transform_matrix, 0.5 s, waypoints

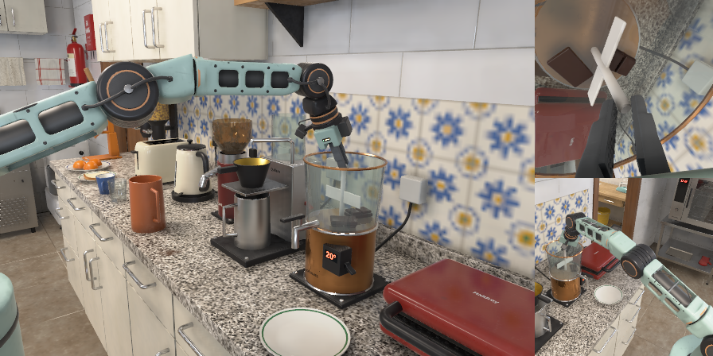R 494 -715 1195, 24 -37 -90, 93 -18 32, 14. Camera -482 -681 1426, 96 15 -25, 16 -99 0
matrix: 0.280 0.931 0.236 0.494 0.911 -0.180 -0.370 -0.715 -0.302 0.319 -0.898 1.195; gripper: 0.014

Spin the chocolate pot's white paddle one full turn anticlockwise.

matrix: 0.219 0.947 0.235 0.495 0.922 -0.122 -0.368 -0.716 -0.320 0.297 -0.900 1.190; gripper: 0.040
